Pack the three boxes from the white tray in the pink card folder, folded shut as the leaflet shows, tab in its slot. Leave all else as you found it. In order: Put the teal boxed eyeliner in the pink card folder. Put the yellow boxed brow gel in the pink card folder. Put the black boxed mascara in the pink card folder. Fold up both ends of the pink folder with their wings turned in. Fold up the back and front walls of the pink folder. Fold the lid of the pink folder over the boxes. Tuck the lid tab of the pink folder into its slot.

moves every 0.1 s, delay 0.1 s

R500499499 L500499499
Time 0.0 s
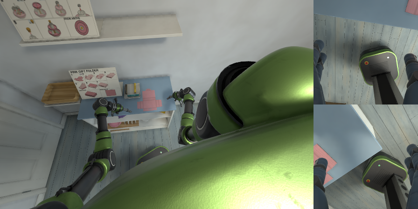C562 R540728378497600508590506456126t500425646i512574647m488574647e541654283 L423713342498599512598500517126t500575645i512426647m488426647e434648250

B501496499
B505487496
B509475492
B513463489
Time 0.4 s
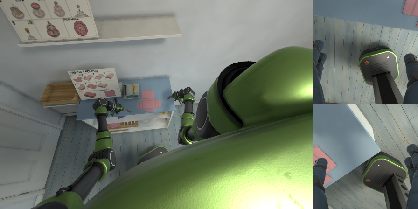C562 R541727379498600509590506456126t500425646i512574647m488574647e542654284 L424713343498599512599499517126t500575645i512426647m488426647e435648251

B516453486
B519446484
B520443483
B519443483
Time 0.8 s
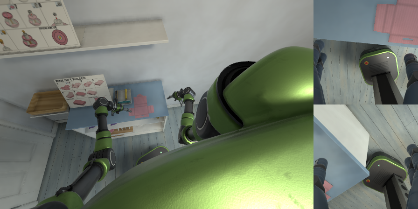C562 R540728378497600508590506456126t500425646i512574647m488574647e539654281 L423713342498599512599500517126t500575645i512426647m488426647e432648248

B518448484
B516455486
B512464489
B508476492
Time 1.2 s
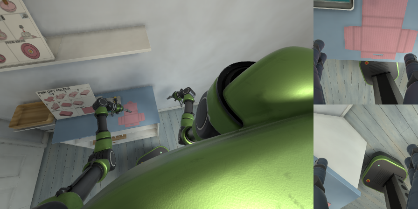C562 R539729377497600508590506456126t500425646i512574647m488574647e538654280 L422713341498599512598500517126t500575645i512426647m488426647e431648247

B504489496
hold
hold
hold
